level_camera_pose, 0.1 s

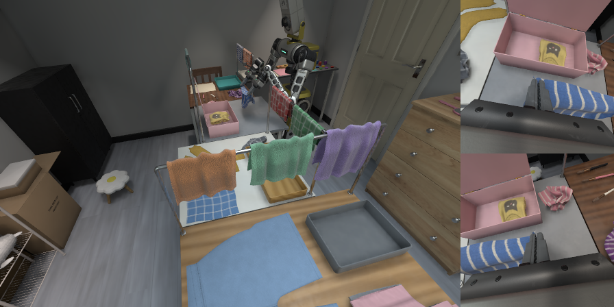R 64 578 1593, -67 74 -13, -19 0 98, 2. L 105 578 1396, -66 74 -13, -20 0 98, 2. Base. Camera 1583, -4 64 77, 100 6 0
R516644648433574487481500598002 L526644599434574487480500598002 B500500500

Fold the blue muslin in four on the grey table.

R515644648433573487481500598003 L525644599433573486480500598003
